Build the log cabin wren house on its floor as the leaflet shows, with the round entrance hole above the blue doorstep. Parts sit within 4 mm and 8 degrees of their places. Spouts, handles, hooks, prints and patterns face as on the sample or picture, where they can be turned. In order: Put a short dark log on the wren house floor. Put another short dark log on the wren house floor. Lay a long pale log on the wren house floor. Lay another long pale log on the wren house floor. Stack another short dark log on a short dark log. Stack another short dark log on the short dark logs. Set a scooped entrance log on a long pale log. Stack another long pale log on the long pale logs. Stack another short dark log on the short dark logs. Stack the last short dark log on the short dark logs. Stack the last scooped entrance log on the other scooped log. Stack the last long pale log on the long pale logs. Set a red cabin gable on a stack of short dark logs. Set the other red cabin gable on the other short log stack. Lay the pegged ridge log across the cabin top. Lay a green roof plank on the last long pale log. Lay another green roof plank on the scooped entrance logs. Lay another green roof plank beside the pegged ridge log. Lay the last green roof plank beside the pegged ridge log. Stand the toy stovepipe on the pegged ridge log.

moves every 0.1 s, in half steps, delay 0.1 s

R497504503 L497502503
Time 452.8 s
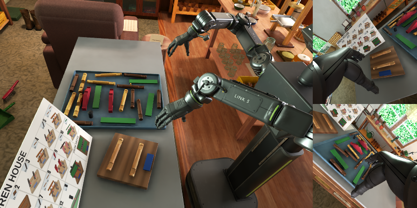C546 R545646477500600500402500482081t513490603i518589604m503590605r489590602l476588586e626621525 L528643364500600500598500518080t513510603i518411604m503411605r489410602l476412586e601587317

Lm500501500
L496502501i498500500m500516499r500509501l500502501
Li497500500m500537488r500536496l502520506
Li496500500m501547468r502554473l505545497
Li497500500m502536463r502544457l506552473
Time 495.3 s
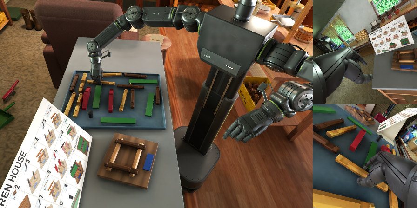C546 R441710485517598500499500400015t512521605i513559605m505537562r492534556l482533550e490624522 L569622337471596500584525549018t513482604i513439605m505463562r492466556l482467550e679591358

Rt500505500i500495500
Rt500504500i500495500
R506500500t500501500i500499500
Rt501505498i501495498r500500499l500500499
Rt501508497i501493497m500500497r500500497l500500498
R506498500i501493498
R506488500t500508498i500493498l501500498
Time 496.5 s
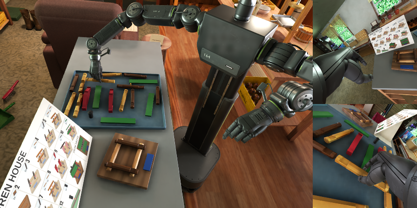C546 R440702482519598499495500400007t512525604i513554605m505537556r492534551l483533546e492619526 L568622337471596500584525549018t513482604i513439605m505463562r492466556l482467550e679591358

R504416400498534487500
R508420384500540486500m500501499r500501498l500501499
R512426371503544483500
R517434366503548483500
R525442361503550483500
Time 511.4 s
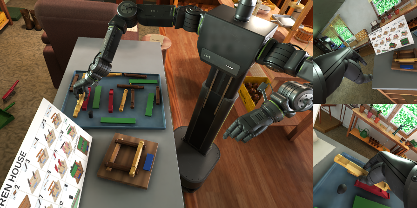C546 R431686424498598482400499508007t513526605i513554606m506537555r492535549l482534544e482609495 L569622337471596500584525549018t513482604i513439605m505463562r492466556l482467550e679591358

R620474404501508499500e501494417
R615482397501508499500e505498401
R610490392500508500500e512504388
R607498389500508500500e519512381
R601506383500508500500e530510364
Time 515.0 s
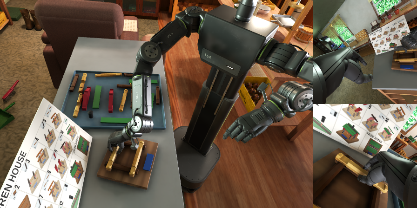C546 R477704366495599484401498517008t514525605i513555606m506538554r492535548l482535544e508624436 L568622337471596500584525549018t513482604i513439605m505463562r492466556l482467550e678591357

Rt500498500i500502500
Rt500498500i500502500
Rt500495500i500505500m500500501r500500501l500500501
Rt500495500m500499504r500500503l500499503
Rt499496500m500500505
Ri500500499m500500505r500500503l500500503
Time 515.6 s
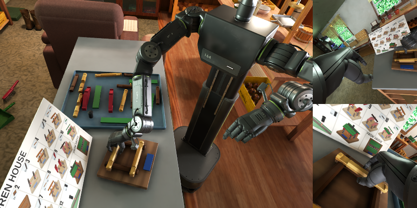C546 R477704366495599484401498517016t513520605i513561606m506537557r492535550l482534546e508624436 L568622337471596500584525549018t513482604i513439605m505463562r492466556l482467550e678591357

Rm500500504l501499502
Rl501499503
Rm500499502r500500502
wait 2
R503488503r500499501
R503476506
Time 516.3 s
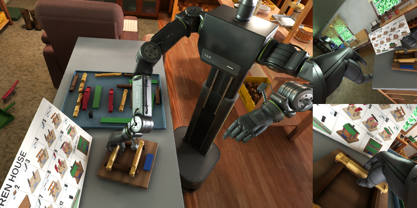C546 R477704366495599484401498517017t513519605i513560605m506536562r492535554l482533550e507624436 L568622337471596500584525549018t513482604i513439605m505463562r492466556l482467550e678591357

R494462517501500501500
R482454535501498504500t500501500i500498500r500499501
R464452562503498506500t500505499i500497500r500499500
R448454587503498506500t500501500i500499500r500500501
R437460606506496506500
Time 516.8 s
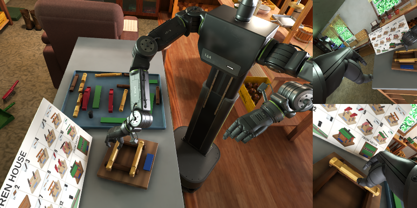C546 R474698369494599485401496516015t513520605i513559605m506536562r492534555l482533550e502619440 L569622337471596500584525549018t513482604i513439605m505463562r492466556l482467550e678591357

R432468618507496507500e434456592
R426474624507496510500e441462597
R426478626507496510500e448464601
R425482628507496510500e455474602
R426486629507496510500e463478603
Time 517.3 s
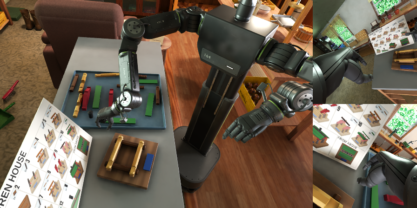C546 R460691391489599488401491513015t513520605i513559605m506536562r492534556l482533550e488610458 L568623337472596500584525549018t513482604i513439605m505463562r492466556l482467550e678591358

R426490629507494510500
R426494629507494510500e475502608
R425496628509494511500e482516615
R425498628509496511500e489522613
R423500629509496511500e498526616
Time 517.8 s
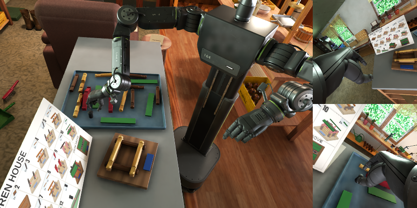C546 R445689415483598491402484509015t513520605i513559605m506536562r492534556l482533550e482607480 L568623337471596500584525549018t513482604i513439605m505463562r492466556l482467550e678591358

R423502629507496513500e504524605
R423502629506494511500
R423504629507494513500
R425508628506494511500
R425510628506496511500
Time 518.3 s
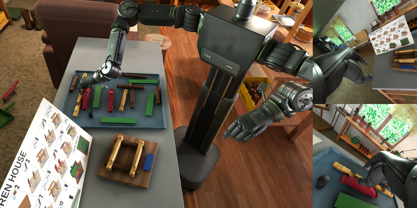C546 R429690439476597495403477505015t513520605i513559605m506536562r492534556l482533550e482611502 L568622337471596500584525549018t513482604i513439605m505463562r492466556l482467550e678591358

R425516628506496511500
R425518628506496511500
R429524624506496511500
R434526615504496510500
R446530598504496507500
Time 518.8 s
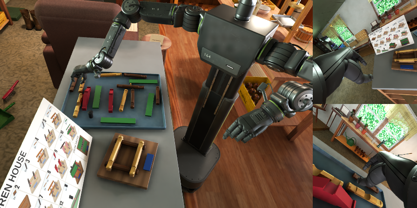C546 R412693466469595498405469500015t513520605i513559605m506536562r492534556l482533550e486613516 L568622337471596500584525549018t513482604i513439605m505463562r492466556l482467550e678591358

R457530581504498507500
R469528557503498506500
R482522538
R493514521
R500508511
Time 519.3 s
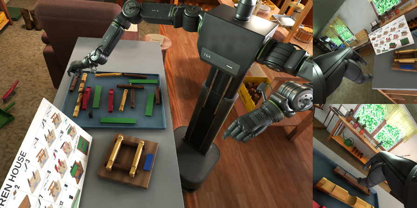C546 R404698478466594499406466498015t513520605i513559605m506536562r492534556l482533550e487615517 L568622337471596500584525549018t513482604i513439605m505463562r492466556l482467550e679591358

hold
hold
hold
R504510501
R504520501
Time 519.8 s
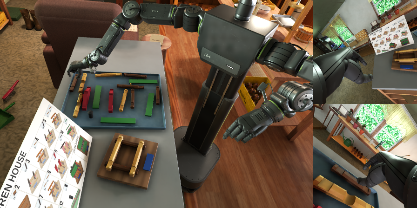C546 R403699480465594499406465498015t513520605i513559605m506536562r492534556l482533550e487616517 L568622337471596500584525549018t513482604i513439605m505463562r492466556l482467550e679591358

R504534501
R504544499
R506544500
R506540500
R506528500
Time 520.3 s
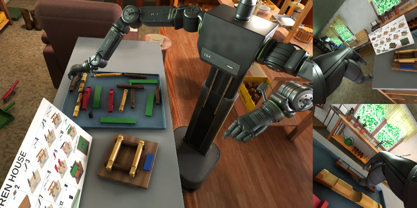C546 R403707480465594499406465498015t513520605i513559605m506536562r492534556l482533550e486621512 L568623337472596500584525549018t513482604i513439605m505463562r492466556l482467550e678591358

R507520501
R514512503500500497500
R521506501500500492500
R525504503501500479500
R524502504501500465500
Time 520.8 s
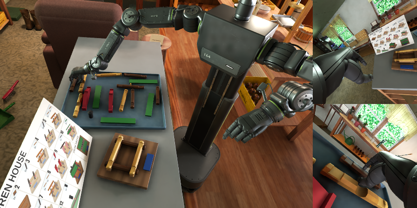C546 R404709480468595499405468498015t513520605i513559605m506536562r492534556l482533550e486622512 L568622337471596500584525549018t513482604i513439605m505463562r492466556l482467550e679591358

R520504503501500459500
R514502500501500459500i500499500e488492466
R510502499500500463500e490498462
R507500499500500466500e491506460
hold
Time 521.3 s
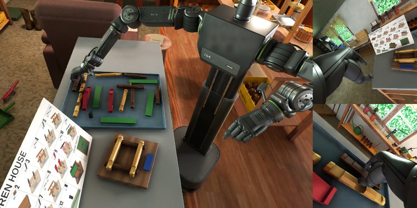C546 R407710480492600500400492498015t513520605i513559605m506536562r492534556l482533550e485619510 L568623337472596500584525549018t513482604i513439605m505463562r492466556l482467550e678591358

R510500499500498486500
R513498498
hold
hold
Rt500503500i500498500
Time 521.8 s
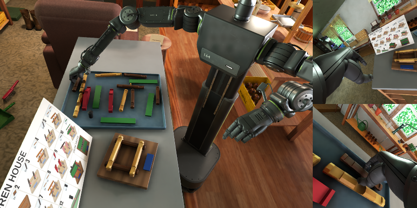C546 R407711480500600500400500497015t513520605i513558605m506536562r492534556l482533550e484619507 L568622337471596500584525549018t513482604i513439605m505463562r492466556l482467550e679591358

Rt500506500i500496500
hold
Rt500505500i500496500
Rt500501500i500498500
Rt500504499i500496499r500500499
Rt501508498i501493498m500500498r500500497l500500498
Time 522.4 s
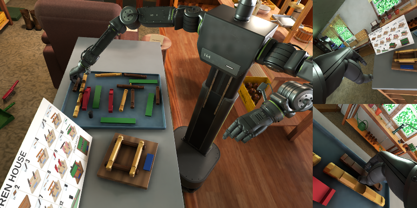C546 R407711480501600500400501497008t513525605i513555605m506536562r492534556l482533550e484619507 L568622337471596500584525549018t513482604i513439605m505463562r492466556l482467550e679591358

Rm500500497
Rt501508498i501493498
Rm500500497r500500498l500500498
Rm500500497r500500498
Rr500500498l501500498
Rt500508498m500500497r499500498l501501498
hold
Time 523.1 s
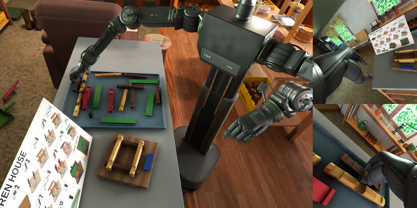C546 R407711480501600500400501497007t513526605i513554605m506536557r492534551l483533546e484619507 L568622337471596500584525549018t513482604i513439605m505463562r492466556l482467550e679591358

R514488500r500501498
R514474497m500501499l500501499
R517456489499496501500
R524442476500492500500
R536434449500484500500
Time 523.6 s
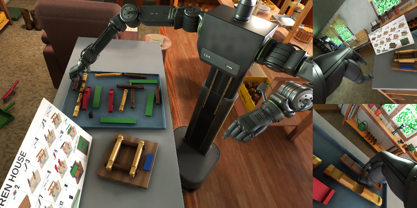C546 R407707479500600500400500497007t512526605i513554605m506537554r492535549l482535544e485617509 L568623337472596500584525549018t513482604i513439605m505463562r492466556l482467550e679591358

R549432422501476501500
R560438399501468501500
R570446384500464500500
R577454376500460500500
R583462374499460499500
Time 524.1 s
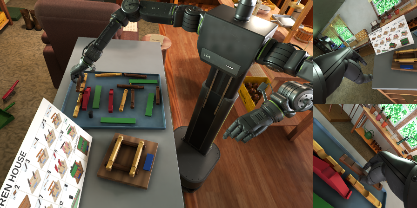C546 R416695463499600500402499479007t512526605i513555605m506537554r492535549l482535544e485611514 L569622337471596500584525549018t513482604i513439605m505463562r492466556l482467550e679591358

R587470375500458500500
R590476375500456500500e486490452
R592480375500454500500
R595484378500454500500
R598486381499454499500
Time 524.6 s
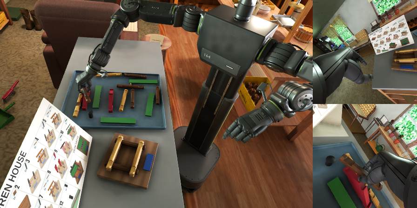C546 R431690438499600500412499453007t512526605i513555605m506537554r492535549l482535544e484609510 L568622337472596500584525549018t513482604i513439605m505463562r492466556l482467550e678591358

R602490382499454499500
R605492385499452499500e488498429
R607496386500452500500e490498422
R608500388500454500500e492496417
R611502390500454500500
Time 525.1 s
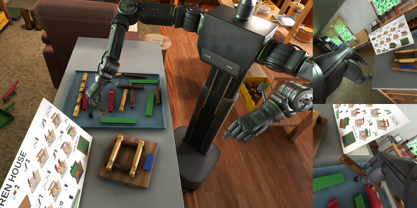C546 R450688416499600500431499428007t512526605i513555605m506537554r492535549l482535544e482608500 L568623337472596500584525549018t513482604i513439605m505463562r492466556l482467550e678591358

R614504390499454499500
R615508395500456500500
R618514397500458500500e506508402
R620518402500458500500
R617522407500462500500
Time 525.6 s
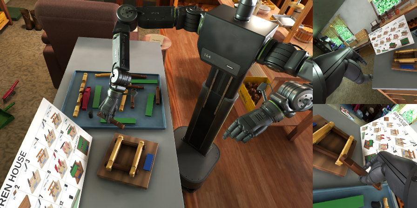C546 R470689395499600500454500411007t512526605i513555605m506537554r492535549l482535544e482609485 L568623337472596500584525549018t513482604i513439605m505463562r492466556l482467550e678591358

R610524414500464500500
R596528429500470500500
R582530443499476499500
R559530460499484499500t502508498r499501499
R542526474499488499500
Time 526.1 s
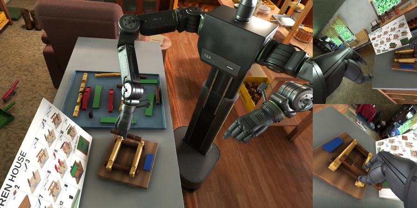C546 R489694380499600500474500403007t512526605i513555605m506537554r492535549l482535544e485612469 L569622337471596500584525549018t513482604i513439605m505463562r492466556l482467550e678591358

R524518487
hold
R508504500
hold
hold
R507506504501498501500e504494487
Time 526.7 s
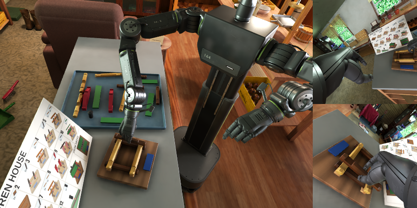C546 R492696377500600499478499402007t513526605i513554605m506537554r491536548l482535544e486615465 L568622337472596500584525549018t513482604i513439605m505463562r492466556l482467550e678591358

R507512504501496501500
R507514504503494500500
R507516504503494500500
R506516506
R504516504
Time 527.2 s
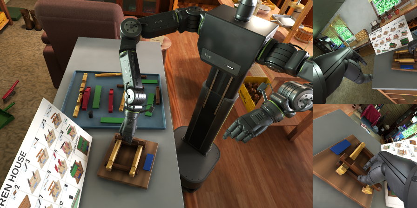C546 R492698377500600501481501402007t513526605i513554605m506537554r491536548l482535544e487615463 L568622337471596500584525549018t513482604i513439605m505463562r492466556l482467550e678591357

R504516504
R506514503
R506514503
R506512503
Rt500508498
